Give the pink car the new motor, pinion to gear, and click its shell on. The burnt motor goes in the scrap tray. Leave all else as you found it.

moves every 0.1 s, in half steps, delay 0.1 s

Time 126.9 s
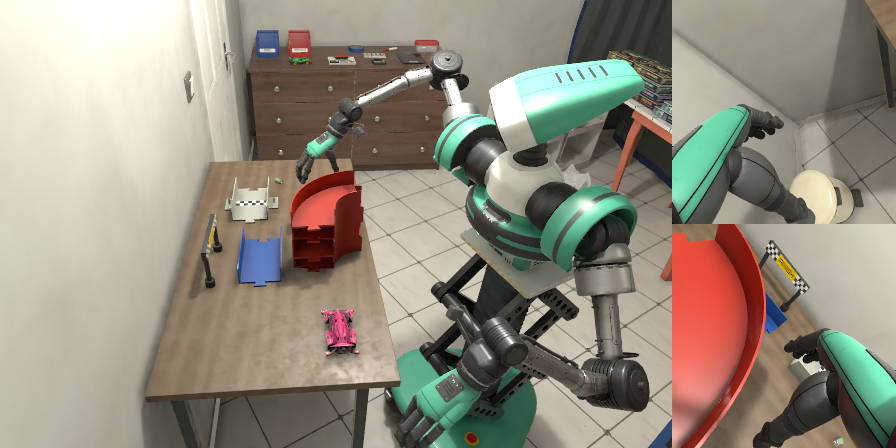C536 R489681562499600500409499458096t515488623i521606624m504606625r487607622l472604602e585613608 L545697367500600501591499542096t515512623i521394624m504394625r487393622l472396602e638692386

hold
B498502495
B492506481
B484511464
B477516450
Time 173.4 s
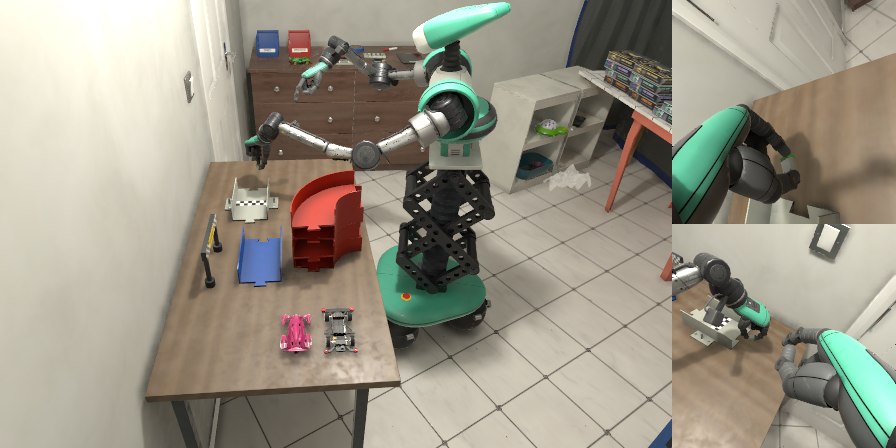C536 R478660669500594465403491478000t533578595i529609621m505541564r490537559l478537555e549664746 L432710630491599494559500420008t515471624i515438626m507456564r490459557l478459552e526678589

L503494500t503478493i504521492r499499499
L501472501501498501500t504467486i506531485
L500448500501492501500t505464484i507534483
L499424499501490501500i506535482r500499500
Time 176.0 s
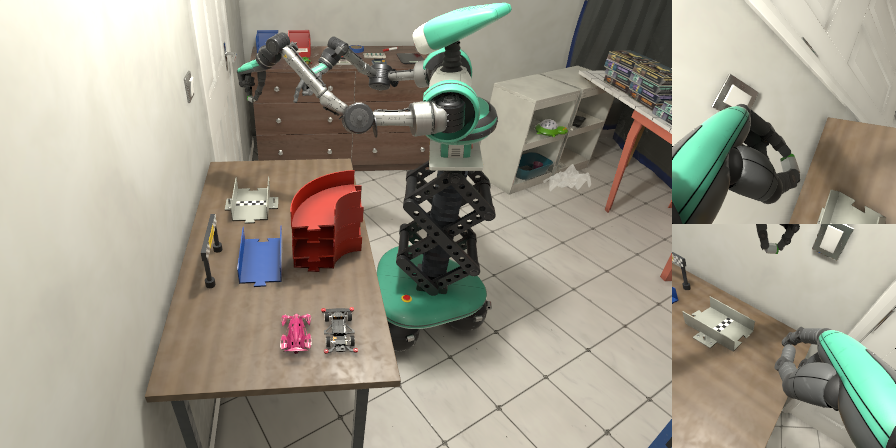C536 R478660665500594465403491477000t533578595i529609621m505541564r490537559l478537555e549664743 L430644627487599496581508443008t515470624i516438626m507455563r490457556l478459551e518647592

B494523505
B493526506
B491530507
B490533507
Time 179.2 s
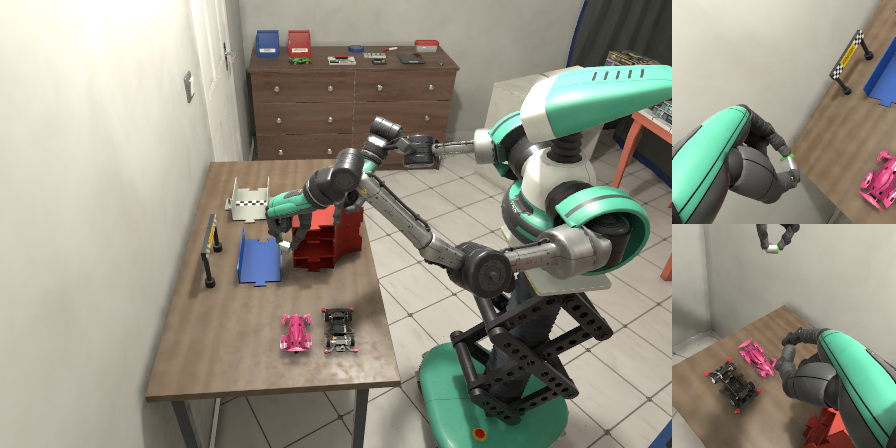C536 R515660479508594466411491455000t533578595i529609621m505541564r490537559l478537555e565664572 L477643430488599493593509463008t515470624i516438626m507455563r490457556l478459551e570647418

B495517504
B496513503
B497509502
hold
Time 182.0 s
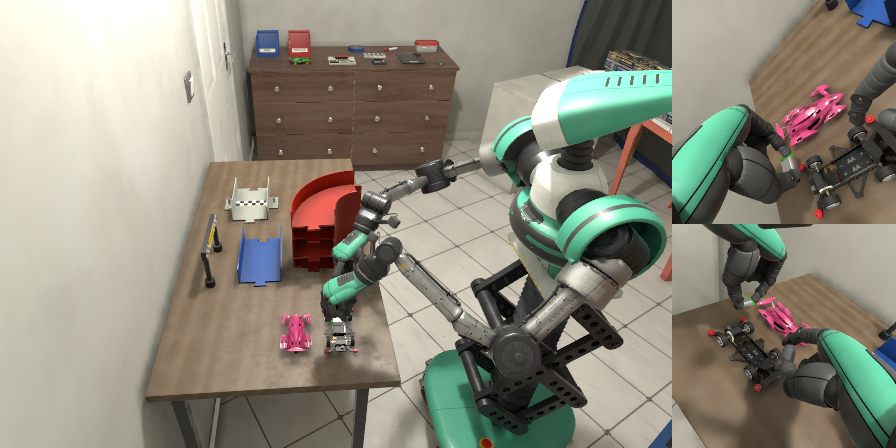C536 R513709473510594466414492450000t533578595i529609621m505541564r490537559l478537555e579684568 L503709440498599486600503508008t515470624i516438626m507455563r490457556l478459551e595693406

R500500500 L508548507499494498500
L503536501
L500518500
hold
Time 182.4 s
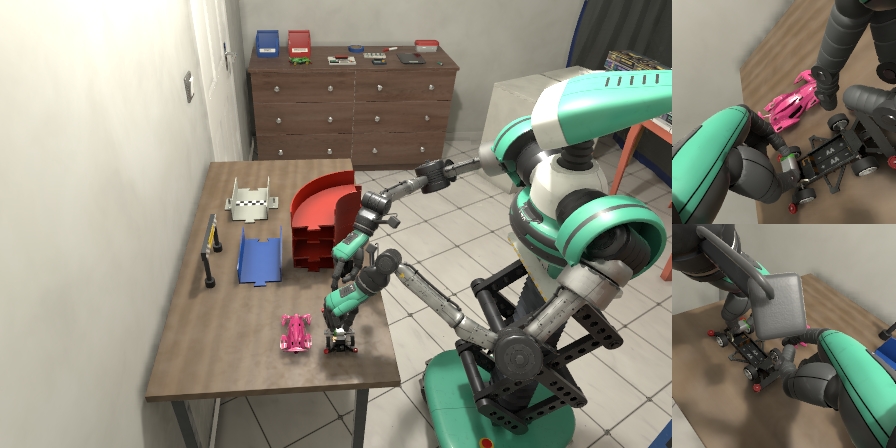C536 R513709473510594466414492450000t533578595i529609621m505541564r490537559l478537555e579684568 L505719441500599485599502512008t515470624i516438626m507455563r490457556l478459551e598697407

hold
L502504503
L501510506
L501512506
L500512504503500501500
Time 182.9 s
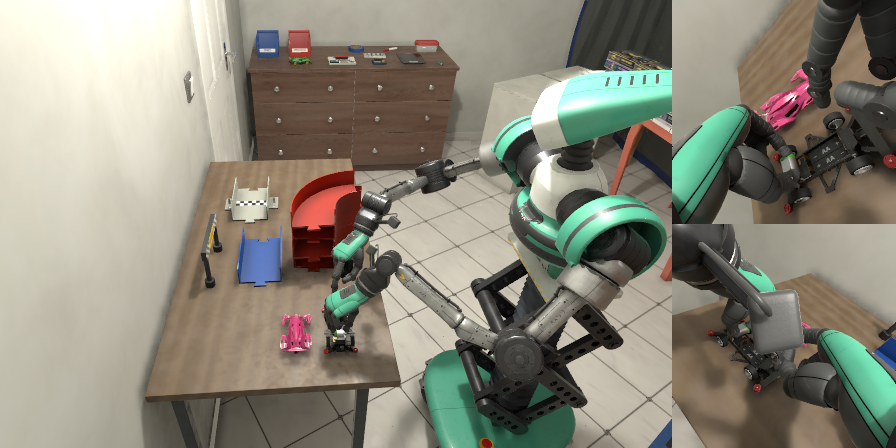C536 R513709473510594466414492450000t533578595i529609621m505541564r490537559l478537555e579684568 L505720442500599485599502512008t515470624i516438626m507455563r490457556l478459551e599697408

L501514502
L500514500500500500500
L500512500
L500512500
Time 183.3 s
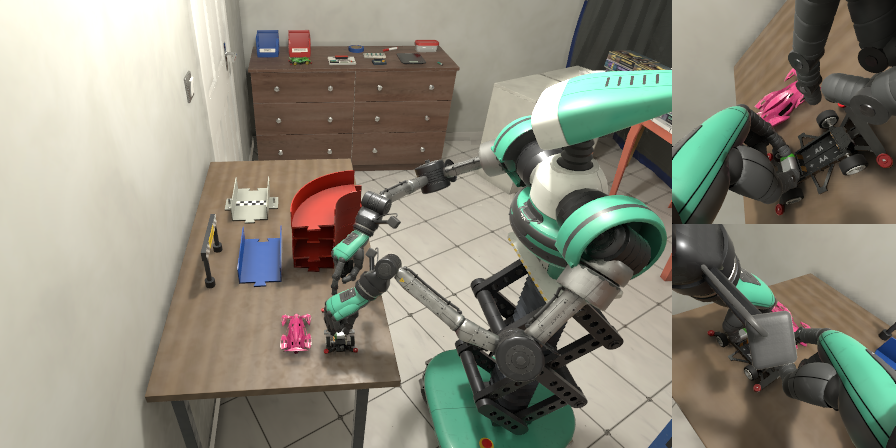C536 R513709473510594466414492450000t533578595i529609621m505541564r490537559l478537555e579684568 L505723442500599486599502512008t515470624i516438626m507455563r490457556l478459551e599698408

L500514500
L500516500
L500522500e504502495
L500530500e506502494
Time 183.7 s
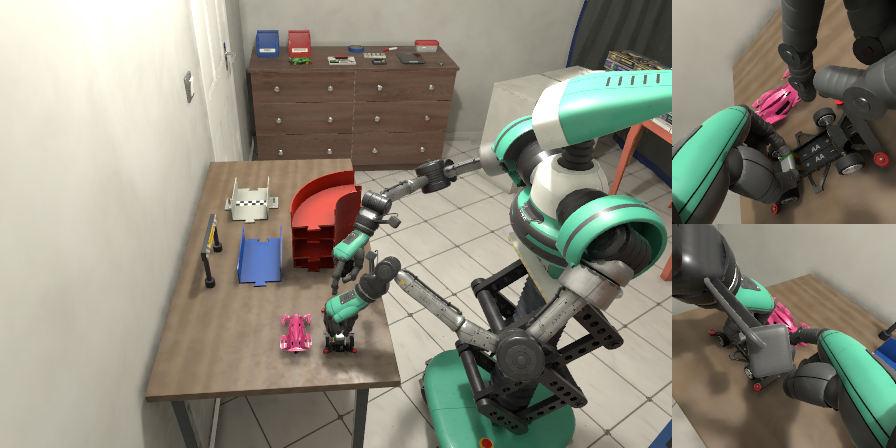C536 R513709473510594466414491450000t533578595i529609621m505541564r490537559l478537555e579684568 L505724442499599486599503511007t514469624i516438626m507455563r490457556l478459551e600699408

L501536497
L500540496
L500540496
L502536495
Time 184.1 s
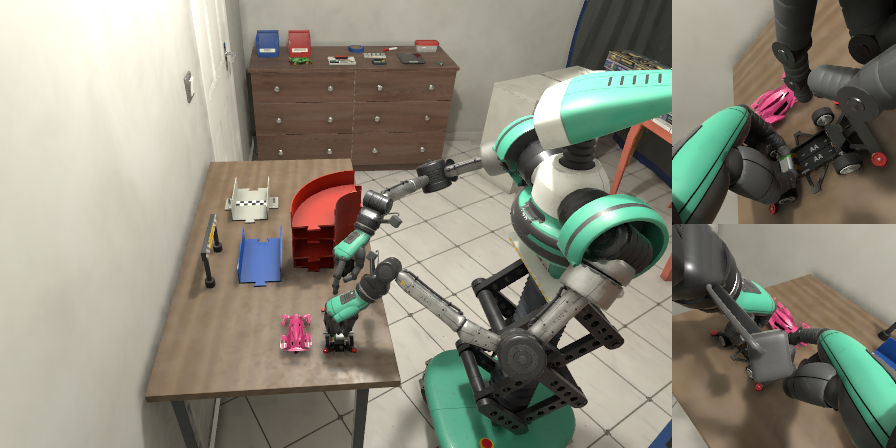C536 R514709473510594466414491450000t533578595i529609621m505541564r490537559l478537555e579684568 L505725443498599486599504511007t513469624i515438626m507455563r490457556l478459551e600698408

L502518495
L502500495
L500496496
L501496497
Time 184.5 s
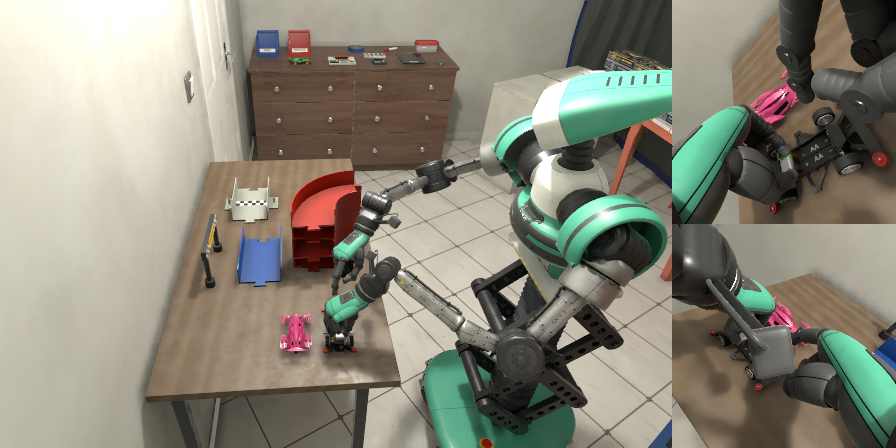C536 R513710473510594466414492450000t533578595i529609621m505541564r490537559l478537555e579684568 L505725443499599486599502512007t514469624i516438626m507455563r490457556l478459551e600698408

L502494499
L502494499t503471489i505529487m500499499r500500499l500499499
Lt502479493i503522492r500499498
Lt502483495i503518494r500499499
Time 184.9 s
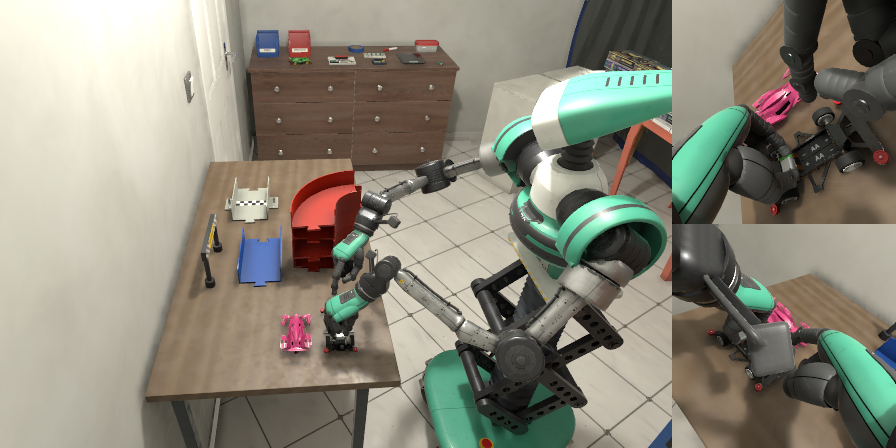C536 R513709473510594466414492450000t533578595i529609621m505541564r490537559l478537555e579684568 L505724442500599486599502511008t515469624i516438626m507455563r490457556l478458551e600698408

hold
Li503518494
hold
Lt502480494i502519493
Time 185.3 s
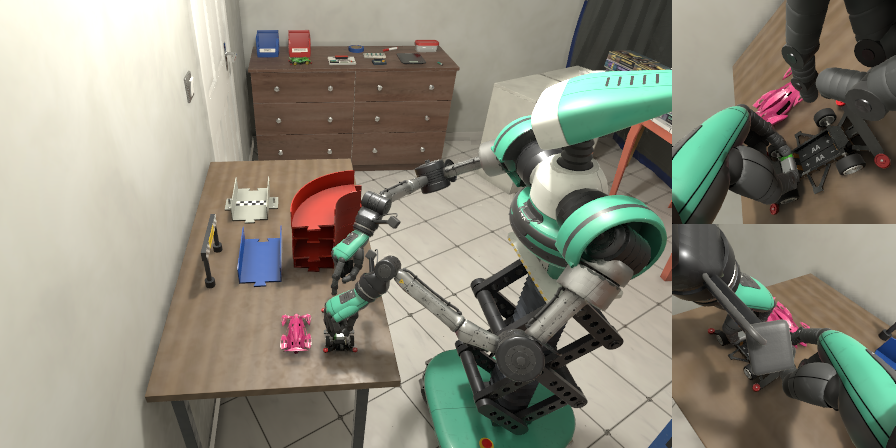C536 R513709473510594466414492450000t533578595i529609621m505541564r490537559l478537555e579684568 L505724442500599486599502511009t514470624i516438626m507454562r490456555l478458550e600698408

L500502500t502479493i503520493
L500504500t502484495i503515495
Lt501495499i501505499
Lt500501500i500499500
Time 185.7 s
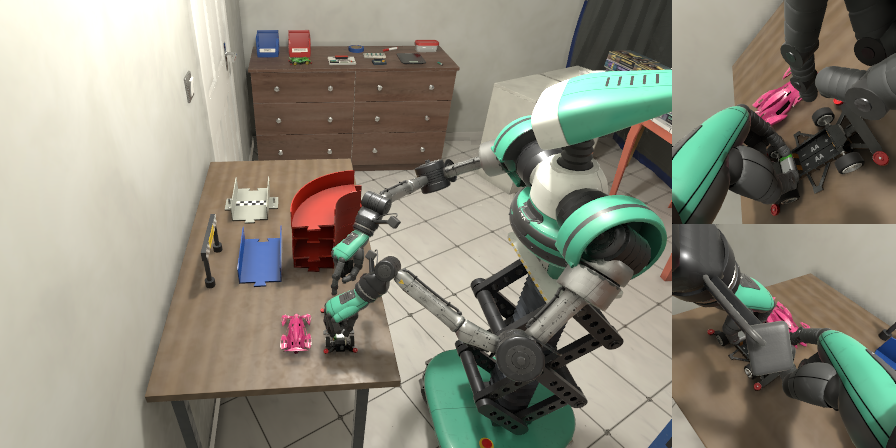C536 R513709473510594466414492450000t533578595i529609621m505541564r490537559l478537555e579684568 L505724442500599486599502512009t514470624i515438626m507454562r490456555l478458550e600698408

Lt500502500i499499500
Lt500502500i499499500
Lt501502500i500498500
Lt501504500i500495499m500500502r500501501l500501501
